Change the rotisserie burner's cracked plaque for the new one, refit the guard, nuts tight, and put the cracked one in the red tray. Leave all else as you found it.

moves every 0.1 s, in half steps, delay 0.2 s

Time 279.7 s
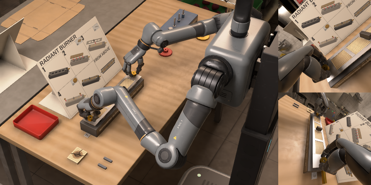C543 R495845647500600499404500471017t517528623i525561625m506563624r486542557e601808685 L449846575500600499568499426017t517472623i525439624m506438625r487458557e526806492

R496500502502598499500 L498498496502596499500
R499500503502598499500 L497496499500596500500
R499500503502596499500 L497496499500596500500t499484495i499508497
R497500503501596497500e439520427 L497496499500596500500
R499500503501596497500 L497496499500596500500
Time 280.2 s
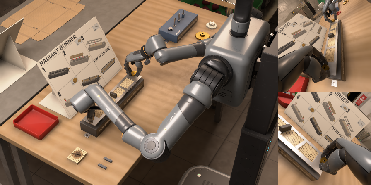C543 R494845647499600500418499557017t517528623i525561625m506563624r486542557e594821665 L450846574500600499485499401017t518472623i525439624m506437625r486458556e510797498

R499500503501594497500 L497496499500594500500
R499500503501586497500e442498414 L497496499500586500500
R501500502501552497500 L498496501499554498500
R501500502501520497500
hold
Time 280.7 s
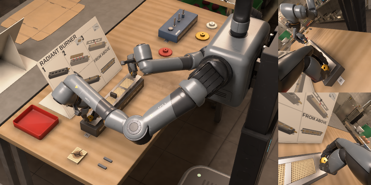C543 R493845647499600500486500599017t516528623i525560625m506563624r486542556e580822646 L450845573500600500417500444017t517472623i525439624m506437625r486458556e498792514

hold
hold
hold
R503500501501488497500t502510498i500496499m500496499 L499496503501492502500t500492498i500504499m500505498
R502500499501474497500t499500500i500499500m500499500 L499496503501476502500t500499500i500501500m500501500
R502500499499448498500t500499500i500501500m500501500 L499496503500448500500t500501500i500499500m500499500
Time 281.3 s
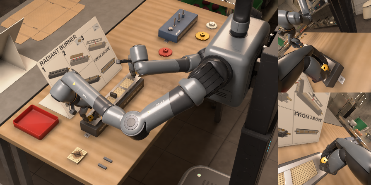C543 R493845648500600500490500599017t516528623i525560625m506563624r486542556e579822646 L450845573501600500416501446017t516472623i525439624m506437625r486458556e498792515

R502500499499422498500t499499500i500501500m500502500 L499498503500422500500t500501500i500499500m500499500
R504500498500408500500t500498500i500502500m500503500 L499498503500408500500t500502500i500498500m500498500
R504500498500406500500t499498500i500503500m500503500 L499498503500406500500t500503500i500498500m500497500
R504502498499404498500t500496499i501509499m500505499r500499504 L498498501502406499500t500504500i500497500m500496500
R502502499499404498500t500497500i501509499m500504500r500499505e546472578 L500500500503408501500
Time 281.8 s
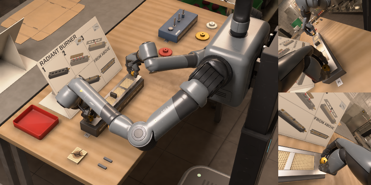C543 R494845647499600501433499575023t516524624i525563625m506566625r486542556e593823661 L449845574500600499463499407023t516475623i525436625m506435625r486458556e509796499

R502502499500406500500t501500500i501505500r500499505 L500502500501408502500t500501500i500497500m500497500r500501502
R502500499500406500500r500499506 L501502502502406499500t500499500i500497500r500501505e555530475
R502500499500406500500r500499505 L501500502502406499500r500501505
R501500502497406499500 L501502502500408500500r500501506
R501500502497406499500r500500502 L499502503500408500500r500501505e542560536
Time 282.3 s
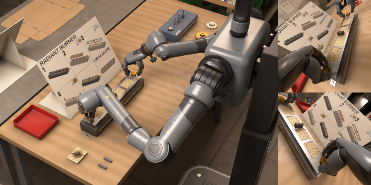C543 R494845647500600501400500497031t517523624i526571625m506570625r487540564e601813681 L449845574501600500547500412030t516477623i525431625m506430625r487459560e523803490

R501500502499406498500 L498502501500406500500r500501504
R501500502499406498500 L499504498498406501500r500500503
R501498502497406499500 L500504500498406501500
R502498504497404499500e433472497 L500504500497406499500
R503498501499404498500 L498502501497406499500
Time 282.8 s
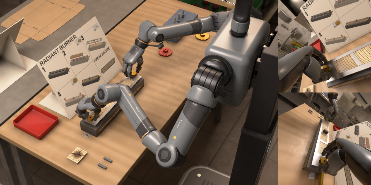C543 R495845647500600501431500427030t517523624i526570625m506570625r487540567e594800691 L449845574500600501596500471030t516477623i526430625m506430625r487460566e530815500

R502498499499406498500 L500502500497406499500
R500498500499406498500 L500502500497408499500e479512595
R501500502499404498500 L502502499497408497500t501499500
R502498499499410498500 L501502497497414497500
R502498499499444498500 L502502499497444499500
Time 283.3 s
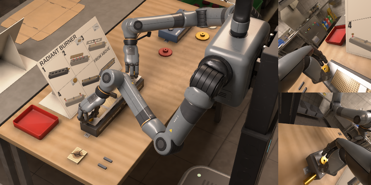C543 R495845647499600500511500401030t517523624i526570625m506570625r487540567e575793687 L448845574499600502584500555031t516477623i526430625m506430625r487459567e528823524

R502498499499478498500
L504500500499496498500
L503498501499500498500
hold
Rt500503500i500497500m500497500 Lt500498500i500503500m500504499
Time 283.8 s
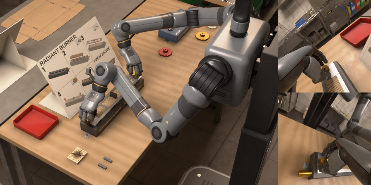C543 R495845648500600499552499415030t517523624i526570625m506570625r487540567e565789681 L448845574499600501554500584030t517477623i526430625m506430625r487459567e526823537

Rt500505500i499495500m500495500 Lt500496500i500505500m500506499
Rt500505500i499494500m500495500 L502500499t500496500i500505500m500506500
Rt500499500i499494500m500495500 Lt500501500i499505500m500505500
Rt500499500i499494500m500495500 Li499505500m500505500
Ri499494500m500495500 Li499505500m500500499
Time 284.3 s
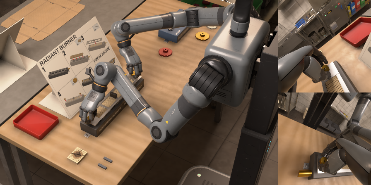C543 R495845648500600499552499414024t517526624i525566625m506566625r487540567e565789681 L448845574500600500554500584024t517475624i525435625m506435624r487459567e526823537

Rt500502500i500499500m500499500 Li499506500m500499500
Rt501510498i500497499m500498499r500500499 Lt500495499i500502499m500502499
Rt501518495i500494497m500495497r500500497 Lt501489498i500504498m500506499r500500498
Rt502522494i499490496m500491496 Lt501484496i499507497m500508497r500500497
R500498500500508500500t502520494r500500497 L501500502500506500500t501486497
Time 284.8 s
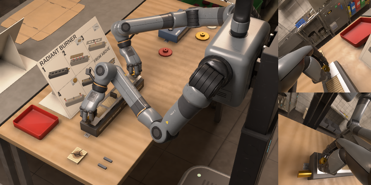C543 R495845648500600499552499415020t517526624i525562625m506562625r487540566e565789681 L448845574500600500554500584021t517476623i525439625m506437624r487459567e526823537

R499498498500540500500i499489496m500490496r500500497 L500500500500540500500r500500497
R499498498500574500500r500500497 L500498500500576500500r500500497
R498498496501592502500r500500497 L501498502500592500500t502486497m500507498
R497500497501596502500t501517495i499490497m500491496r500500497 L501500502501594502500t502484496i499508497m500508497r500500497
R497500499500596500500t502519494m500490496e582518531 L500500500501596502500t502482495i499509497m500509496
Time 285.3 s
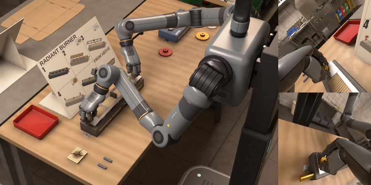C543 R495845647500600499525499403017t517528623i525561624m506562625r487540562e572792685 L448845574500600500576500565018t517474623i525440624m506438624r487459562e528823529

R496498500498596501500r500501498 L500500500500596500500t501482495r500500497
R496500500498596501500r500501498 L500500500500596500500r500499497
R496500500500596500500 L502498499503596501500
R496500502500596500500e551544482 L502498499503596501500
R496500502501594502500i499489497r500501499 L499500498500596500500t500483495r500499499
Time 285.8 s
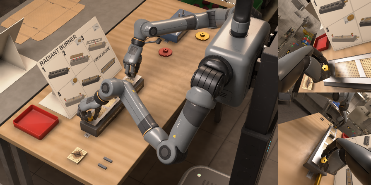C543 R495845647500600500440500420017t517528623i525561625m506562625r487541558e592798692 L449845575500600499598500482018t518473623i525440624m506439624r487459558e531818505

R496500502501596502500 L499500498500596500500
R496500502501596502500 L499500498502596499500
R496500502500596500500 L498500496502596499500
R499500503502596499500 L498500496500596500500e446464516
R499500503502596499500 L498500496500594500500
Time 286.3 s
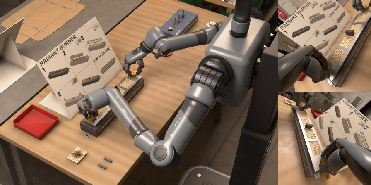C543 R494845646500600500400500496017t517528623i525561625m506562625r486542556e601812682 L449845575500600499547499412017t518473623i525440625m506439624r486458556e523803491

R500500504502596499500 L498500496500596500500
R500500504502596499500 L498500496500596500500
R500502504502594499500 L497500497500596500500
R500502504502594499500 L497500499500596500500
R502500504501588497500 L497500499499590498500
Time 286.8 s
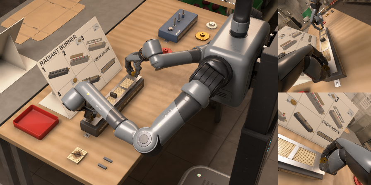C543 R494845647500600500442500581017t517528623i525561625m506562625r486542556e588823657 L450845574500600500453500412017t518472623i525439625m506438624r486458556e504795504

R502500504501556497500 L497500499497558499500
hold
R503500501500502500500 L498498501
L498498501500500500500
hold
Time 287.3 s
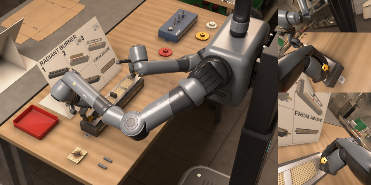C543 R493845648500600501490499599017t516527623i525560625m506561624r486542556e579822646 L450845573500600500415500447017t518472623i525439625m506438624r486458556e498792514

R500500500500500500500 L500500500t499484495m500510496
hold
hold
hold
R500500500500500500500 L500500500
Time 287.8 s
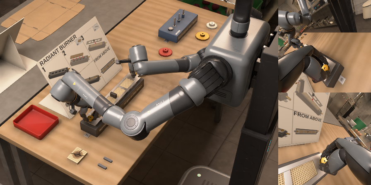C543 R493845648500600501491499600017t516527623i525560625m506562624r486542556e579822646 L450845573501600500415500447017t517473623i525439625m506438624r486458556e498792514

hold
hold
hold
R501500502500498500500t502519495i499491497m500491496r500501500 L500500500500498500500t500484496i499509497
R503500501500488500500t501509498i500496498m500496498 L498500501500490500500t500492498i500504498m500505498
R503500501499474498500t500500499i500501500m500501500r500499500 L496500502500478500500t501500500i500499500m500500501
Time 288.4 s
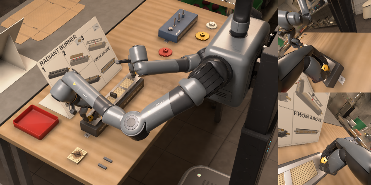C543 R493845648500600501491499600017t516527623i525560625m506562624r486542556e579822646 L450845573501600500416500446017t517473623i525440625m506438624r486458556e498792514

R502500499499446498500t500499500r500499500 L497500503500450500500t500501500m500499500
R502500499500422500500t499499500i500501500m500502500 L497500503500422500500t500502500i500499500m500499500
R503500497500410500500t499499500i500502500m500502500e561498578 L498500501500408500500t499502500i500499500m500498499
R503500497498406501500t499498500i500503500m500503500 L498498501501406502500t500503500i500498500m500497500
R501500497498404501500t500496500i501508499m500506500r500499504 L498500501501406502500t500504500i500498500m500496500
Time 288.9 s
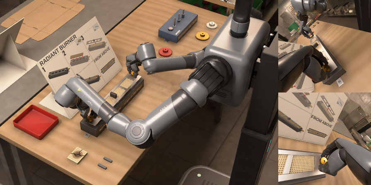C543 R494845647501600501448499585022t517524623i525563625m506563625r487542556e586823654 L449845574501600499447500415022t517475623i525436625m506436625r486458556e503794507

R501498497498404501500t500498500r500499505 L500500500502406499500t500502500i500498499
R501498497498406501500t501501500i500505500r500500507e538462575 L501500502502406499500t500499500m500499500
R500498500498406501500r500499506 L499500503501406502500i500499500m500499500r500500501
R501498502498406501500r500499505 L499500503501408502500i500498500m500498500r500501502e551538490
R501498502498406501500i500499500 L501500502503408501500i500496500r500501505
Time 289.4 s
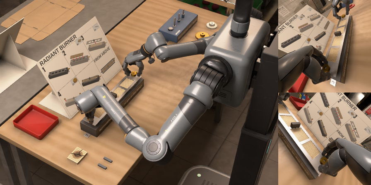C543 R494845647501600501400501506031t517523623i526571625m506570625r487541563e600815678 L449845574501600499540499408027t517477623i525434624m506432625r486458557e520799490

R500496500498406501500 L499500503500406500500r500501505
R500496500498406501500 L499502503500406500500r500501505
R501498502498406501500 L498502501500406500500r500501504
R501498502498406501500 L500502500498406501500
R500496500497406499500 L500500500498406501500
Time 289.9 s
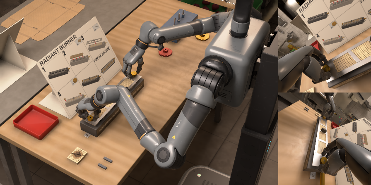C543 R495845647500600501426501433030t517524623i526570625m506570625r487540566e597802690 L449845574501600501593500463030t517476623i526430624m506430625r487459563e528811496

R499496498497406499500 L498500501498406501500
R500498500497406499500 L498502501497406499500
R500498500499404498500 L500502500499406498500
R500498500500404500500 L500500500499408498500e478506598
R500498500500412500500 L500500500497414499500e484502601
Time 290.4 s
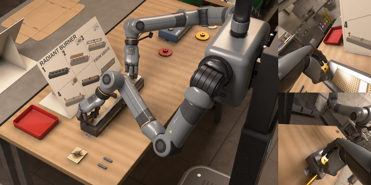C543 R495845648499600500503500400030t517524623i526570625m506570625r487540566e579793689 L448845574500600501588500547031t516477623i526430624m506430625r487460565e528822518

R499498498499444498500 L502500499497444499500
hold
Lr500500501
hold
hold
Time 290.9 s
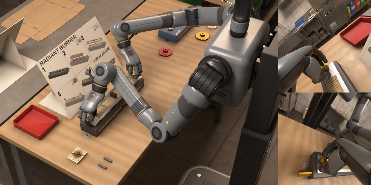C543 R495845648500600499552499414030t517524623i526570625m506570625r487540566e565788682 L448845574499600501554500584030t517476623i526430624m506430625r487460565e526823537

R500500500
Rt500504500i499494500m500495500 Lt500496500i500504500m500505500r500500501
hold
Rt500504500i499494500m500495500 Lt500501500m500505500r500500501
Rt500499500i499494500m500495500 Lt500502500i500504500m500505500
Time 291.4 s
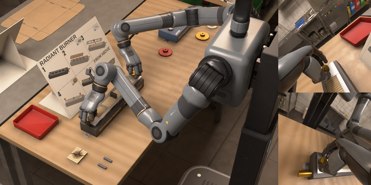C543 R495845648500600499551499414026t517525623i525567625m506568625r487540566e565788682 L448845574500600500555500584027t517475623i525431624m506433625r487460566e526823537

Ri499494500m500495500 Lm500505500
Ri500499500m500495500 Li500504500m500503500
Rt500506499i500497499m500499499 Li500504500m500499499
Rt501514497i500494498m500497498r500500498 L501500502i500504500
Rt501517496i499492497m500496497r500500497 Li500504500
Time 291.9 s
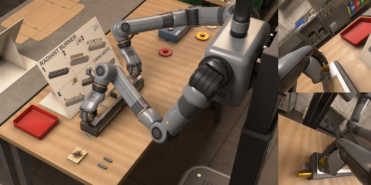C543 R495845647500600499552499414021t517524624i525562625m506561625r487540566e565788682 L448845573500600500555500584023t517477623i525437624m506438625r487460567e526823537

Rt502515496m500495497 Lt500496500i500501500m500501500
Rt502514497i499491497m500494498r500500497 Lt501489498i500504499m500505499r500500498
Rr500500497 Lt502482496i499507497m500509497r500500497
Lt501487497i500506498m500506498
Rr500500497 Lt501487497i499507498m500508498r500500497
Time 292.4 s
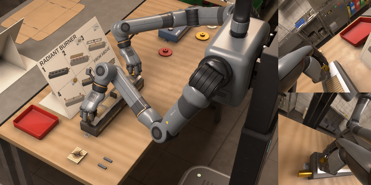C543 R495845648500600499551499414018t516527623i525562625m506562624r487540563e565788682 L448845574500600500555500584020t517474623i525439625m506437624r487460566e526823537

R500500500501520502500 L500500500500520500500r500500497
R499500498501558502500 L500500500500558500500
R499500498500586500500t502515496i499490497m500494497r500501498 L501498502500586500500t502486497m500508497r500500497
R499500498500596500500t502517495i499489497m500493497 L501500502500594500500t501484496i499507498
R497500499500596500500t502519495m500492497 L501500502501596502500t501482495i499508497m500509496r500499497
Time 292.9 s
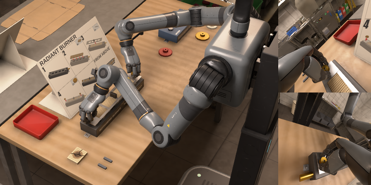C543 R495845647500600500517500401018t517527623i525562625m506562624r487540559e573791687 L448845574500600500581500558018t517474623i525440624m506438625r487460561e528824526

R498500501498596501500t502520494i499488496r500501499 L503500501501596502500t501481495i499509497
R498500501498596501500 L500500500500596500500r500499498e507466409
R498500501500596500500m500492496r500501499 L500500500500596500500m500510496r500499498
R497500499501594502500e557536490 L502500499503596501500
R497500499501594502500 L501500497502596499500
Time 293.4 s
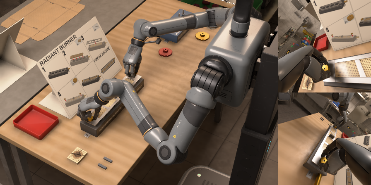C543 R495845647500600500440500420018t516528623i525562625m506562625r487542557e590796692 L449845575500600499598500482017t517473623i525440624m506439625r487459558e531819507

R498500501498596501500 L501500497500596500500
R498502501500596500500 L499500498500594500500
R498500501502596499500 L498500496502594499500e450448485
R498500501502596499500 L498500496502596499500
R498502501502596499500 L498500496502596499500
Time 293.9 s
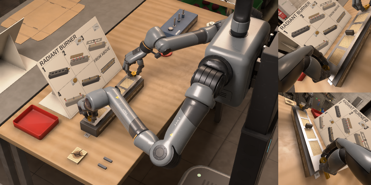C543 R494845647500600500400500505018t516528623i525562625m506562624r486542557e600812681 L449846575500600499539499408017t518473623i525440625m506439625r487458556e521802491

R498502501502596499500 L498500496500596500500t499482495r500499500
R499502503502598499500 L497500497500596500500
R499502503501598497500 L497500497499596498500
R499502503501596497500 L497500497499596498500
R497500503501596497500 L495502498500596500500
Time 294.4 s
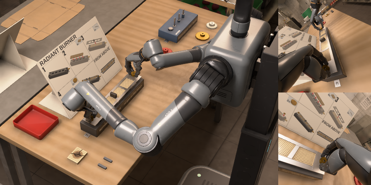C543 R494845647499600500434500575018t516527623i525562625m506562624r486542557e593821665 L450845574500600500461500408017t517473623i525440625m506438625r486457556e509796499

R499500503501574497500 L496500500500574500500
R500502500501536497500e476498460 L496500500498538501500
Rt504520494m500492497r500501500
hold
Rt504514496i499491497m500495498
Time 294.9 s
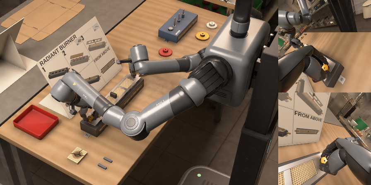C543 R494845648500600500490500599018t515527623i525561625m506561624r486542557e580822646 L450845573500600500415500447017t517472623i525440625m506438625r486457556e498792514

L498500501500500500500
hold
hold
L498500501
R498500501500496500500t501509498i500494498m500497499 L498500501500496500500t500489497i500506498m500507497
R498500501500488500500t500501500i500499500m500499500 L496500502499486498500t500498500i500501500m500501500
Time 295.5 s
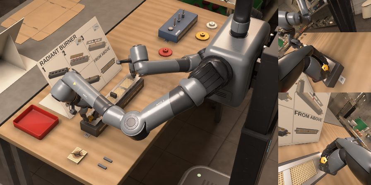C543 R494845648500600500489500599018t517527623i525562625m506561624r486543557e579822646 L450845573500600500415500447017t517473623i525440625m506438625r486457556e498792514

R500500500500470500500t500499500i500501500m500501500 L495500502499468498500t500501500i500499500m500499500
R499500498500440500500t500499500i500502500m500502500 L495500502500438500500t500501500i500498500m500499500
R499502498500416500500t500498500i500502500m500503500 L497502503500416500500t500502500i500498500m500498500
R501500497500408500500t500498500i500503500m500503500 L498500501500408500500t500503500i500499500m500498500
R502498499500408500500t500496500i501507500m500506500r500499503e559488577 L500498500500404500500t500506500i501493500m500493500r500501503
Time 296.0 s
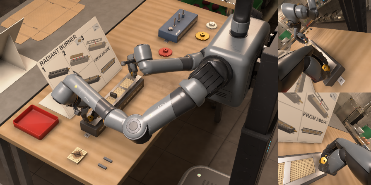C543 R494845648500600500465500594021t517525624i525563625m506563624r486543557e584823651 L449846574501600500431500428021t517474624i525437625m506436625r486457556e501794509

R502500499500408500500r500498506 L500498500500404500500t500504500i501492499r500502506
R502500499498406501500t500499500r500497507 L500500500503406501500t500501500i501494499m500496499r500503507
R502498499498406501500t500502500i500501500r500498506e536460576 L499500503503406501500t500498500i500499500r500502506
R501498502498408501500r500499504 L499498503502406499500i500501500r500501504
R499498503498408501500r500500503 L499500503502406499500r500500503e548542498
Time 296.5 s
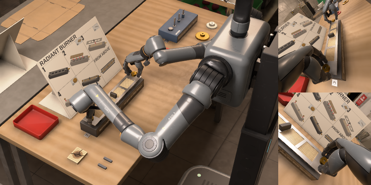C543 R494846647501600501406500534032t517521623i526570625m506569624r487541562e598819671 L449846574501600499511499401033t517479624i526429624m506430625r487459562e515797492

R499498503498406501500 L498500501501406502500
R499498503498406501500 L498500501501406502500
R499498503497408499500 L498500501500406500500
R499498503497408499500e448454521 L498502501500406500500
R501498502499408498500 L498500501498406501500
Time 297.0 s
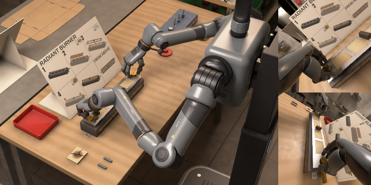C543 R495846647499600501414500449030t517524623i526570625m506570624r487540567e599804689 L449845574500600501583500444031t517477624i526430624m506430624r487460566e527808493

R500498500499408498500 L498500501497406499500
R501496502499406498500 L500500500497406499500
R500496500499406498500 L499502498498406501500
R500498500499406498500 L500502500498404501500
R500498500499406498500 L500500500499404498500
